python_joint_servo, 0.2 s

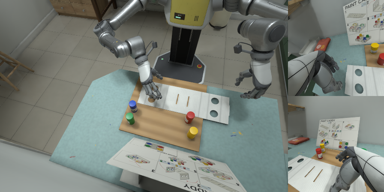R joints 57 47 -39 99 -113 57 -121, 652 -26 863, -4 61 -79, 99 12 5, 104, tips 9 -10 133, 25 112 135, 7 113 135, -11 113 131. L joints 74 72 -52 117 74 -102 99, 629 313 949, -9 -17 -98, -76 -63 17, 36, tips 14 -24 134, 25 -76 136, 6 -76 135, -11 -77 131. Torso joints 520. Base. Camera 1074 78 1524, -45 -22 -86, -32 95 -7
right.servo_j([1.003, 0.826, -0.682, 1.728, -1.976, 1.003, -2.106])
right.gripper.move(0.104)
right.move_thumb(0.009, -0.010, 0.133)
right.move_index(0.025, 0.112, 0.135)
right.move_middle(0.007, 0.113, 0.135)
right.move_ring(-0.011, 0.113, 0.131)
left.servo_j([1.299, 1.259, -0.904, 2.050, 1.296, -1.789, 1.722])
left.gripper.move(0.036)
left.move_thumb(0.014, -0.024, 0.134)
left.move_index(0.025, -0.076, 0.136)
left.move_middle(0.006, -0.076, 0.135)
left.move_ring(-0.011, -0.077, 0.131)
torso.move(0.520)
base.move(0.000, 0.000, 0.000)

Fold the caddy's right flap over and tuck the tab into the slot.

right.servo_j([0.932, 0.733, -0.692, 1.691, -2.020, 0.878, -2.102])
left.servo_j([1.281, 1.239, -0.945, 2.029, 1.292, -1.794, 1.841])
left.gripper.move(0.032)
left.move_thumb(0.014, -0.025, 0.134)
left.move_index(0.025, -0.076, 0.135)
left.move_middle(0.007, -0.076, 0.135)
left.move_ring(-0.011, -0.076, 0.131)
torso.move(0.524)
